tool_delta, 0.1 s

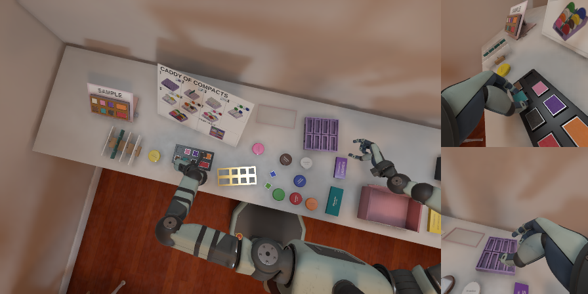R 519 1003 119, -62 75 24, 37 1 93, 28, tips 13 11 104, 13 68 105, 5 36 63, -8 34 55. L -176 1203 86, 5 96 26, 98 0 -22, 12, tips 14 -21 105, 13 -55 105, 5 -38 53, -8 -37 47. Base. Camera 1239, -1 99 12, 100 1 0

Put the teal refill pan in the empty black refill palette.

R500500500500500500501t500500500i500500500m500500500r500500500 L500500501499500502488t501486497i502513496m500500500r500500500 B500500500
